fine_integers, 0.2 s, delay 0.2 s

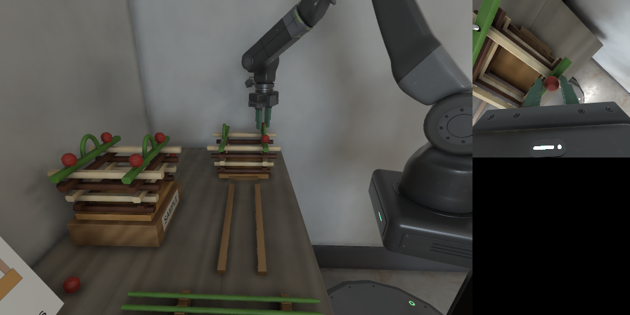R 534 -258 146, 0 0 -100, -49 -87 0, 32. Base. Camera 331 597 397, 31 -86 -40, -94 -34 -1
53351,-25788,14614,-30362,8026,2,3236,0,0,0

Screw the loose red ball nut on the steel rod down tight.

53343,-25833,14661,-30744,-6315,32,3236,7,3,0
